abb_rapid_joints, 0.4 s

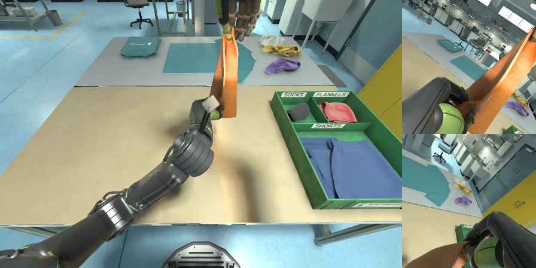R joints 139 9 -116 82 92 -88 94, 541 -68 1280, 14 -10 -99, 83 -53 17, 0, tips 16 48 121, 20 58 126, 4 55 124, -13 50 122, -27 53 109. L joints 31 4 -53 125 -23 -86 118, 480 -58 1105, 61 -71 -35, -76 -65 0, 0, tips 16 -46 121, 22 -60 124, 4 -57 123, -13 -57 122, -28 -58 109. Torso joints 475. Base. Head 0 50. Camera 100 0 1439, 64 0 -77, 0 -100 0
T_ROB_R: MoveAbsJ [138.6,9.4,-115.8,82.4,92.4,-88.5,94.3], vmax, fine, tool0;
T_ROB_R: g_MoveTo 0.0;
T_ROB_R: Set_thumb [16.2,47.8,121.4];
T_ROB_R: Set_index [19.5,58.4,126.0];
T_ROB_R: Set_middle [3.6,54.6,124.5];
T_ROB_R: Set_ring [-12.8,50.2,121.8];
T_ROB_R: Set_little [-27.1,52.6,109.4];
T_ROB_L: MoveAbsJ [31.1,4.3,-52.5,124.7,-22.7,-85.6,118.1], vmax, fine, tool0;
T_ROB_L: g_MoveTo 0.0;
T_ROB_L: Set_thumb [16.1,-45.9,120.5];
T_ROB_L: Set_index [21.6,-60.1,124.5];
T_ROB_L: Set_middle [4.4,-56.7,123.3];
T_ROB_L: Set_ring [-12.5,-56.6,121.5];
T_ROB_L: Set_little [-27.6,-58.3,109.4];
Set_torso [474.6];
Set_base [0.0,0.0,0.0];
Set_head [0.1,50.0];

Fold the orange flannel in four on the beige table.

T_ROB_R: Set_thumb [20.1,74.2,106.0];
T_ROB_R: Set_index [19.9,35.2,116.0];
T_ROB_R: Set_middle [4.8,45.8,120.0];
T_ROB_R: Set_little [-27.0,52.5,109.4];
T_ROB_L: Set_thumb [19.7,-70.9,106.6];
T_ROB_L: Set_index [20.0,-39.5,116.8];
T_ROB_L: Set_middle [4.5,-48.9,120.4];
T_ROB_L: Set_ring [-12.5,-53.6,121.5];
T_ROB_L: Set_little [-27.6,-56.0,109.4];
